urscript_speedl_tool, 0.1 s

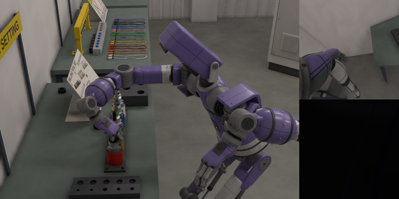R -181 1061 1488, 2 93 38, 87 17 -47, 44, tips 15 18 124, 24 76 125, 7 78 125, -10 40 60. L 194 895 1017, 0 100 0, 83 0 55, 96, tips 15 12 123, 21 -106 124, 4 -106 125, -13 -107 122. Base. Camera 1217, -1 50 86, 100 1 0

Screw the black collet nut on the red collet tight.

speedl(in_tool([-0.002, -0.006, 0.003, -0.52, 0.31, 1.68]), a=5) # right
rq_move(179) # right
set_thumb([0.000, 0.000, 0.000]) # right
set_index([0.000, 0.000, 0.000]) # right
set_middle([0.000, 0.000, 0.000]) # right
set_ring([0.000, 0.010, -0.014]) # right
speedl(in_tool([0.000, 0.000, 0.000, 0.00, 0.00, 0.00]), a=5) # left
rq_move(0) # left
set_thumb([0.000, 0.000, 0.000]) # left
set_index([0.000, 0.000, 0.000]) # left
set_middle([0.000, 0.000, 0.000]) # left
set_ring([0.000, 0.000, 0.000]) # left
set_base([0.000, 0.000, 0.00])
